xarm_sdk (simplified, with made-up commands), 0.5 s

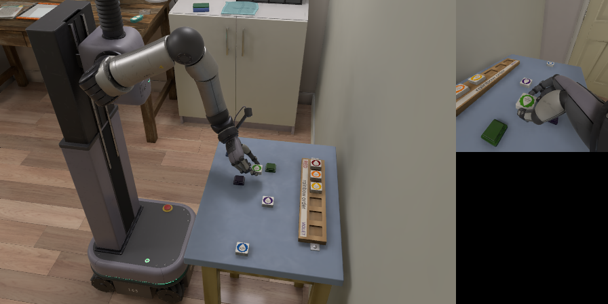R 504 -158 47, 72 0 -70, 0 -100 0, 19, tips 13 17 104, 13 62 105, 6 36 62, -8 34 56. Base. Camera 582 -1036 851, -14 75 -64, 98 17 -1
arm.set_servo_cartesian([504.1, -158.5, 47.4, -179.9, -45.7, -0.1])
arm.set_gripper_position(201)
arm.move_thumb(12.6, 17.3, 103.9)
arm.move_index(12.5, 61.5, 104.7)
arm.move_middle(5.5, 36.4, 62.3)
arm.move_ring(-8.5, 34.1, 55.9)
base.move(0.0, 0.0, 0.0)

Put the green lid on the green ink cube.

arm.set_servo_cartesian([532.6, -106.9, 33.7, -179.6, -45.7, -0.1])
arm.set_gripper_position(7)
arm.move_thumb(14.2, 38.8, 98.7)
arm.move_index(15.3, 40.7, 99.5)
arm.move_middle(5.5, 36.4, 58.5)
arm.move_ring(-8.5, 34.2, 53.5)
base.move(-0.1, 0.0, 0.0)
